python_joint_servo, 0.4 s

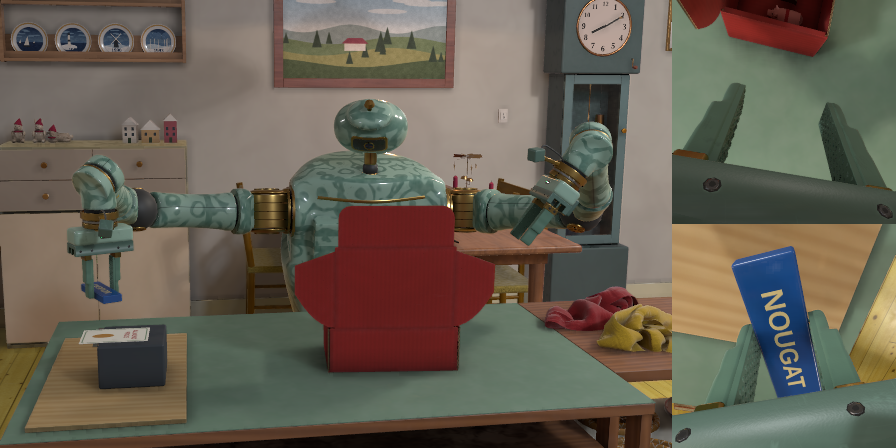R joints 116 74 -78 71 142 -143 26, 496 -570 129, 0 -1 -100, 44 -90 1, 36. L joints 112 40 -58 71 162 -132 -3, 585 221 234, -4 -59 -81, -100 8 -2, 56. Torso joints 169. Base. Camera 2117 -384 545, -97 16 -18, 16 99 1
right.servo_j([2.022, 1.298, -1.357, 1.241, 2.476, -2.500, 0.459])
right.gripper.move(0.036)
left.servo_j([1.951, 0.700, -1.011, 1.247, 2.833, -2.299, -0.049])
left.gripper.move(0.056)
torso.move(0.169)
base.move(0.000, 0.000, 0.000)

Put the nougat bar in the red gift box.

right.servo_j([2.070, 1.250, -1.437, 1.499, 2.558, -2.445, 0.852])
right.gripper.move(0.035)
